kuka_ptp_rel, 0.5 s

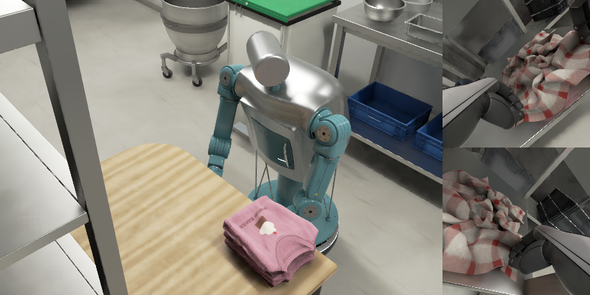R joints 39 -1 -40 50 -33 -47 80, 565 -107 315, 1 0 -100, 94 -34 1, 0, tips 15 43 123, 21 55 125, 4 54 125. L joints 36 5 -40 58 -21 -37 56, 559 107 315, 1 0 -100, -100 0 -1, 0, tips 16 -42 122, 22 -58 124, 4 -57 124. Torso joints 53. Base. Camera 1268 903 1848, -53 -58 -62, -74 67 0

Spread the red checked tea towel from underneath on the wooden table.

R: PTP_REL {A1 0.03, A2 -0.03, A3 0.00, A4 -0.09, A5 0.00, A6 0.04, A7 0.02}
R: SET_thumb({thumb_x 0.2, thumb_y 7.2, thumb_z -1.3})
R: SET_index({index_x -0.4, index_y -8.7, index_z -1.1})
R: SET_middle({middle_x 0.0, middle_y -6.6, middle_z -0.2})
L: PTP_REL {A1 0.10, A2 -0.09, A3 0.02, A4 -0.39, A5 -0.10, A6 0.24, A7 0.11}
L: GRIP(0.0)
L: SET_index({index_x -0.4, index_y 1.0, index_z -0.6})
L: SET_middle({middle_x -0.2, middle_y 1.2, middle_z -0.6})
